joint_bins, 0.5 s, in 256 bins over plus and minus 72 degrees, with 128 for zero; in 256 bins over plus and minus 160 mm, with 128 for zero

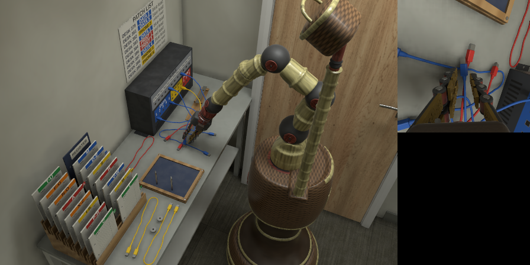R joints 14 -18 67 99 52 7 -159, 532 -93 847, 46 -2 -89, 88 9 46, 24. Torso joints 166. Camera 165 1292 2308, 16 -69 -71, -98 -22 0

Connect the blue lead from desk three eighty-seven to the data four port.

128 129 131 125 128 127 128 46 128
